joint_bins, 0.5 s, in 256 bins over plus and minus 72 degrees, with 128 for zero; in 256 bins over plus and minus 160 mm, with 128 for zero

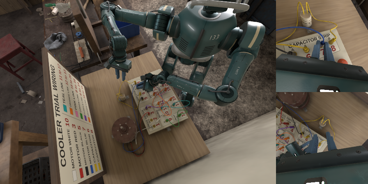R joints 133 75 -118 122 93 -84 45, 418 -329 983, 32 -1 -95, 0 -100 1, 25. L joints 82 -4 -100 93 56 -41 37, 370 -250 839, 18 -69 -70, -97 -26 0, 12. Torso joints 306. Base. Camera 698 -46 1598, -35 -23 -91, -40 91 -8

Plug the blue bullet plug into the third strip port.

128 128 128 128 128 128 128 59 125 128 127 126 126 130 128 1 128 128 128 128
